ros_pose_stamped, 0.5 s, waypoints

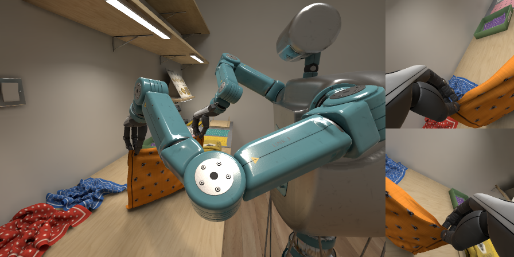R 431 -96 1019, 10 -7 -99, 80 -58 12, 0, tips 16 43 122, 21 57 124, 4 58 124. L 602 122 1019, 9 -7 -99, -82 55 -11, 0, tips 16 -41 123, 21 -56 125, 4 -55 124. Base. Camera 308 655 1220, 20 -96 -22, -98 -20 1
right_pose: {position: {x: 0.4308, y: -0.0958, z: 1.0193}, orientation: {x: 0.890, y: 0.452, z: 0.028, w: 0.055}}
right_gripper: {position: 0.0001}
right_thumb: {thumb_x: 0.0159, thumb_y: 0.0426, thumb_z: 0.1220}
right_index: {index_x: 0.0210, index_y: 0.0575, index_z: 0.1240}
right_middle: {middle_x: 0.0038, middle_y: 0.0581, middle_z: 0.1241}
left_pose: {position: {x: 0.6018, y: 0.1223, z: 1.0191}, orientation: {x: -0.469, y: 0.881, z: -0.052, w: 0.024}}
left_gripper: {position: 0.0000}
left_thumb: {thumb_x: 0.0162, thumb_y: -0.0411, thumb_z: 0.1229}
left_index: {index_x: 0.0214, index_y: -0.0556, index_z: 0.1249}
left_middle: {middle_x: 0.0041, middle_y: -0.0555, middle_z: 0.1239}
base: {forward: 0.0000, left: 0.0000, turn_left: 0.000}

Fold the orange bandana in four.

right_pose: {position: {x: 0.3963, y: -0.0691, z: 0.9808}, orientation: {x: 0.890, y: 0.453, z: 0.027, w: 0.050}}
right_gripper: {position: 0.0000}
right_thumb: {thumb_x: 0.0159, thumb_y: 0.0485, thumb_z: 0.1200}
right_index: {index_x: 0.0205, index_y: 0.0532, index_z: 0.1230}
right_middle: {middle_x: 0.0040, middle_y: 0.0566, middle_z: 0.1239}
left_pose: {position: {x: 0.5674, y: 0.1495, z: 0.9816}, orientation: {x: -0.470, y: 0.883, z: -0.023, w: 0.007}}
left_gripper: {position: 0.0004}
left_thumb: {thumb_x: 0.0162, thumb_y: -0.0484, thumb_z: 0.1205}
left_index: {index_x: 0.0207, index_y: -0.0478, index_z: 0.1219}
left_middle: {middle_x: 0.0042, middle_y: -0.0531, middle_z: 0.1229}
base: {forward: 0.0002, left: -0.0003, turn_left: 0.000}
